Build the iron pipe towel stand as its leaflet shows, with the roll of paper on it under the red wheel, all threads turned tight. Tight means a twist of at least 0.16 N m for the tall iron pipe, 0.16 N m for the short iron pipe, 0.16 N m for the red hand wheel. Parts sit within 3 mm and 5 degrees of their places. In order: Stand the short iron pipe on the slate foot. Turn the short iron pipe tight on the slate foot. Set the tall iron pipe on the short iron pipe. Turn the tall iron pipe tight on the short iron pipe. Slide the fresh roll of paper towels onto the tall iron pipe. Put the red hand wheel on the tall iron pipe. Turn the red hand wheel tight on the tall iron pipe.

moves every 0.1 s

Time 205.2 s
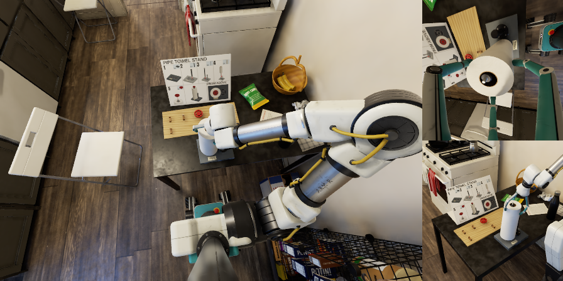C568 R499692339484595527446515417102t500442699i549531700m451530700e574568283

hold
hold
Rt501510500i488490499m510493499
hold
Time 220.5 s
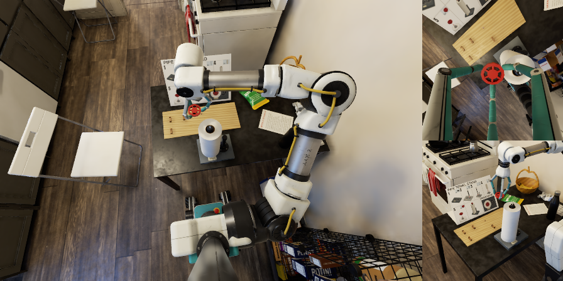C568 R484670352497600506555507417052t500468699i528516699m472517699e571594318

R530484447495484496500e533496485
R532499452495485497500e535503488
R531511459496486498500e534508491
R526517469497488498500
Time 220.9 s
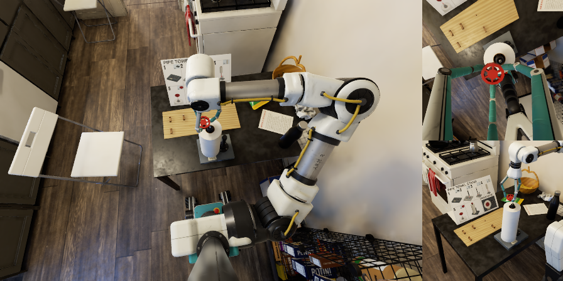C568 R494669337499600502569502427052t500468699i528516699m472517699e582593313

R519518481498490498500
R512514490498493499500
R505509496
hold
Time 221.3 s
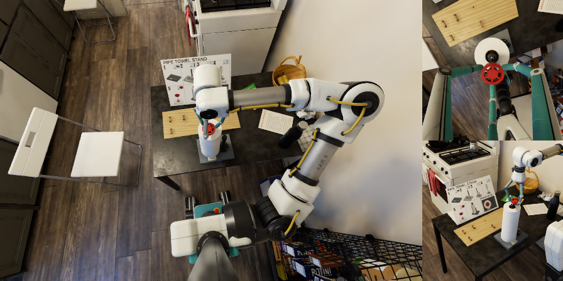C568 R498674334500600500574500433052t500468699i528516699m472517699e587596313

hold
hold
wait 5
R500499505
R501500512
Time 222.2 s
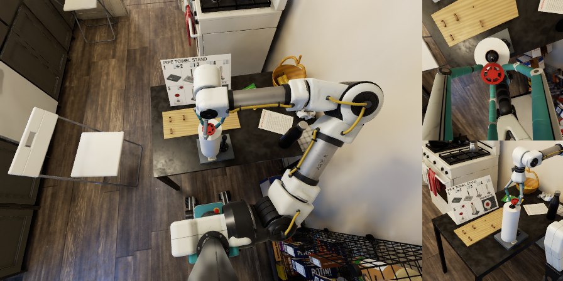C568 R498674334500600500574500433052t500468699i528516699m472517699e587596314

R502501518
R503502519e502506504
R502503514
R501504508i479488494m520487494
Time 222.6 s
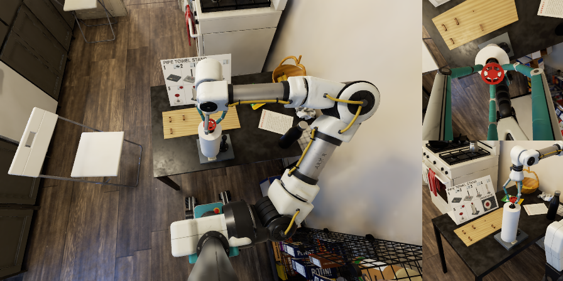C568 R499675340500600499574500433052t500468699i528516699m472517699e587598315

R499505502
R499506500
R499506499
R499505499
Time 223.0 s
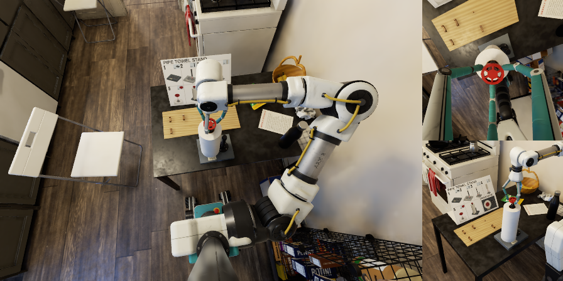C568 R500677341500600499574500433052t500468699i527516699m471516699e587599316

R499503499
R499501499
hold
hold
hold
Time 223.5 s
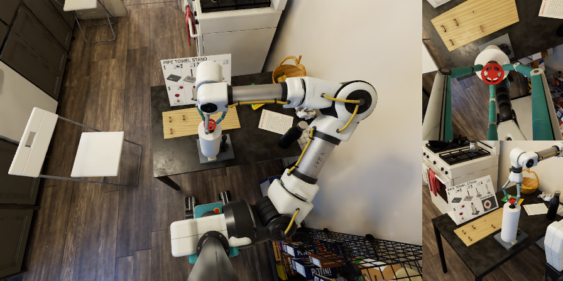C568 R500678341500600500574500433052t500468699i527516699m471516699e587600316

hold
hold
Ri481487494m521488494
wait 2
R499501498t500514497i482488495m519489495
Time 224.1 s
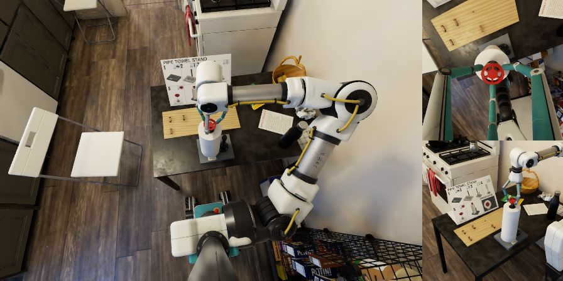C568 R500678341500600500574500433052t500468699i528516699m471517699e587600316

R499502498500501500500t500513497i483489495m517490495
R499502498500504500500t500512498i484490496m516490496
R499501499500510500500t500511498i485491496
R499500499500527500500i486491496m515491496e499492494
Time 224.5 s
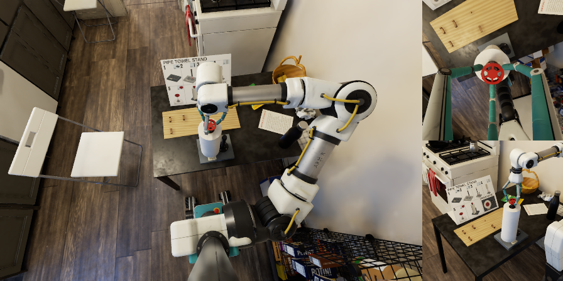C568 R500680341500600499570500428052t500468699i528516699m471517699e587600316

R499499499500545499500
R499498499500562499500t500511498m514491496e494478485
R499499499500571499500e492475483
R499499499500576500500i486492497e490472480
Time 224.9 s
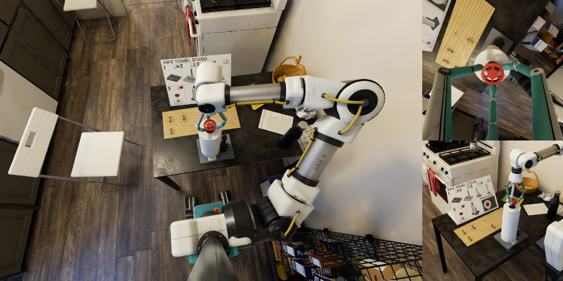C568 R500680341500600499510499401052t500468699i528516699m472517699e585594312

R499499499500578500500t500510498
R499498499500578499500m513491497e488475480
R499499499500578499500e492484486
R499499499500578499500e496493493
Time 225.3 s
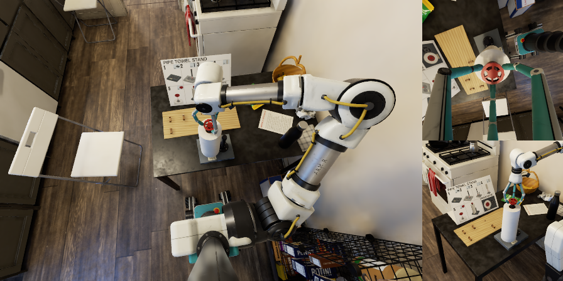C568 R500680341500600499430499429053t500468699i529516699m472517699e581585306

R499499499500578499500e502500499
R499499499500578500500e503503502
R499499499500578500500e502501500
R499499499500578500500e503501500
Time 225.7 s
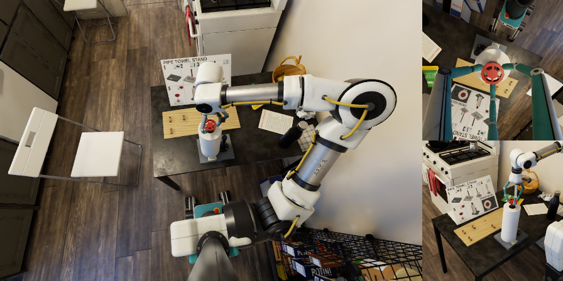C568 R500680341500600499400500509053t500467699i529516699m472517699e581585306

R499499499500578499500e502501500
R499499499500578499500e502502502
R499499499500578499500e501500500
R499499499500578500500i485493496m512491497e502501500
